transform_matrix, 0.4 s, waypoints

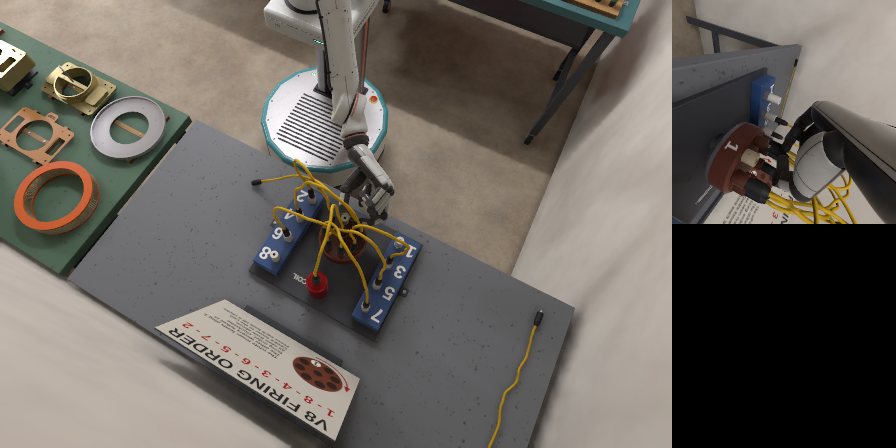R 713 501 154, 92 3 -38, -7 99 -10, 0, tips 24 51 155, 26 80 156, 9 64 89, -15 62 79, -31 59 72. Base. Camera 1075 643 1129, -32 -18 -93, -47 88 -1
matrix: -0.376 -0.067 0.924 0.713 -0.116 0.993 0.025 0.501 -0.919 -0.098 -0.382 0.154; gripper: 0.000; thumb: 0.024 0.051 0.155; index: 0.026 0.080 0.156; middle: 0.009 0.064 0.089; ring: -0.015 0.062 0.079; little: -0.031 0.059 0.072
base: 0.000 0.000 0.000

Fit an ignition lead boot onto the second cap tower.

matrix: -0.293 -0.058 0.954 0.707 -0.205 0.979 -0.003 0.503 -0.934 -0.196 -0.299 0.151; thumb: 0.027 0.067 0.147; index: 0.029 0.065 0.147; ring: -0.015 0.062 0.078; little: -0.031 0.060 0.072
